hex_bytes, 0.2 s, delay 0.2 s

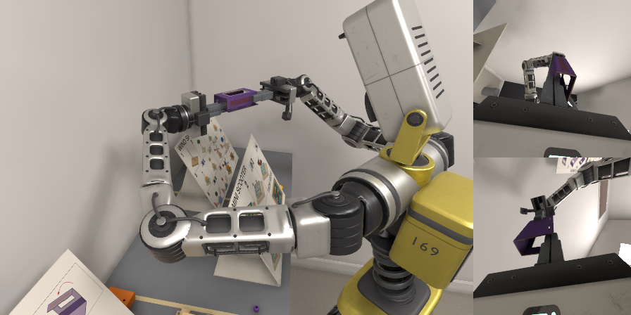R 57 260 796, -77 0 -64, 64 -1 -77, 1. L -29 281 765, 77 0 63, 0 -100 0, 1. Base. Camera 710, 1 50 86, 100 -3 0

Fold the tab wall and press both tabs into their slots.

81E7FA7F8800800800FD8800800800800800800FFF800800800
